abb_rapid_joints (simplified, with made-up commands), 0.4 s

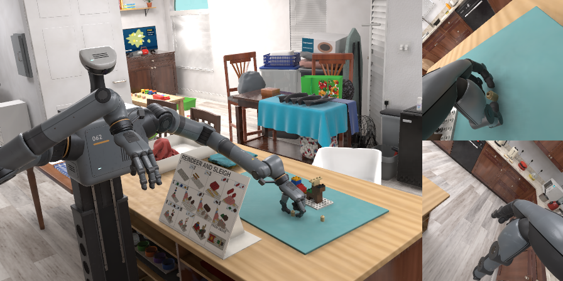R joints 75 67 -39 115 -108 97 -122, 495 -102 409, 0 0 -100, 100 0 0, 96, tips 17 -13 122, 29 106 123, 6 107 125, -18 107 121. L joints -20 61 1 96 50 -38 17, 450 574 14, 0 0 -100, -98 -20 0, 16, tips 17 -24 107, 26 -69 109, 6 -44 75, -13 -40 67. Torso joints 756. Base. Camera 1529 -655 862, -75 58 -30, 63 77 -8
T_ROB_R: MoveAbsJ [75.3,66.9,-39.1,114.6,-107.6,96.9,-121.5], v10, fine, tool0;
T_ROB_R: g_MoveTo 96.0;
T_ROB_R: Set_thumb [16.8,-12.7,121.9];
T_ROB_R: Set_index [29.1,106.0,123.5];
T_ROB_R: Set_middle [5.6,107.0,124.6];
T_ROB_R: Set_ring [-18.0,106.8,121.1];
T_ROB_L: MoveAbsJ [-20.1,61.4,0.7,95.9,50.4,-38.2,16.6], v10, fine, tool0;
T_ROB_L: g_MoveTo 15.6;
T_ROB_L: Set_thumb [17.5,-24.1,107.5];
T_ROB_L: Set_index [26.0,-68.7,108.8];
T_ROB_L: Set_middle [5.6,-43.9,74.7];
T_ROB_L: Set_ring [-13.1,-40.1,66.5];
Set_torso [755.7];
Set_base [0.0,0.0,0.0];

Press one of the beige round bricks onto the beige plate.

T_ROB_L: g_MoveTo 8.2;
T_ROB_L: Set_thumb [17.5,-29.1,107.5];
T_ROB_L: Set_index [26.0,-63.7,108.8];
T_ROB_L: Set_middle [5.6,-43.8,74.0];
T_ROB_L: Set_ring [-13.2,-40.0,66.0];
Set_base [0.1,0.1,0.0];
